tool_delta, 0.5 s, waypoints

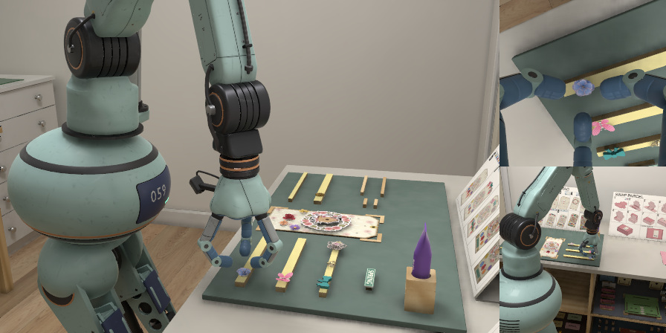R -20 405 783, 1 100 0, 92 0 39, 34, tips 0 -25 133, 22 13 133, -22 13 133. Base. Camera 446, -1 30 95, 100 2 0

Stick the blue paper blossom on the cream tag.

R500501518500500498499t500501500i500500500m500500500 B500500500
